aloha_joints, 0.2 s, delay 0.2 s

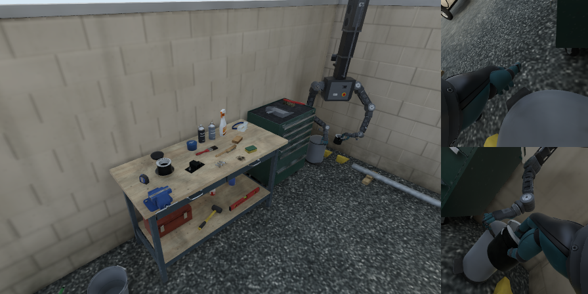R joints -27 40 -90 62 -132 -68 137, -134 -180 475, 33 34 -88, 48 74 47, 7, tips 15 33 124, 22 55 125, 4 55 125, -13 64 121. L joints 2 11 -100 66 27 -55 -97, -55 31 373, 26 -1 -97, 97 -2 26, 0, tips 64 -96 80, 23 -80 105, 5 -84 111, -13 -79 106. Torso joints 265. Base. Camera -2959 1453 2096, 85 0 -52, -1 -100 0
[0.032, 0.195, -1.752, 1.160, 0.471, -0.952, -1.686, 0.00, 0.064, -0.096, 0.080, 0.023, -0.080, 0.105, 0.005, -0.084, 0.111, -0.013, -0.079, 0.106, -0.471, 0.702, -1.574, 1.081, -2.308, -1.181, 2.394, 0.07, 0.015, 0.033, 0.124, 0.022, 0.055, 0.125, 0.004, 0.055, 0.125, -0.013, 0.064, 0.121, 0.265, 0.000, 0.000, 0.000]

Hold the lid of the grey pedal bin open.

[0.037, 0.088, -1.748, 0.897, 0.570, -0.844, -1.857, 0.00, 0.064, -0.096, 0.079, 0.023, -0.081, 0.105, 0.004, -0.084, 0.111, -0.013, -0.078, 0.106, -0.408, 0.757, -1.611, 1.149, -2.368, -1.114, 2.397, 0.00, 0.017, 0.065, 0.109, 0.021, 0.042, 0.119, 0.004, 0.049, 0.122, -0.013, 0.058, 0.119, 0.265, 0.000, 0.000, 0.000]
